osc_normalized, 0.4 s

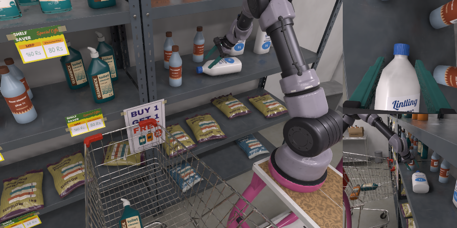R 146 -784 1117, 34 -49 -80, -16 -87 46, 54. Camera 841 208 1681, -34 -72 -61, -90 44 -2

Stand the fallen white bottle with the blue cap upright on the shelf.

[0.128, -0.184, -0.283, 0.007, 0.019, 0.001, -0.35]
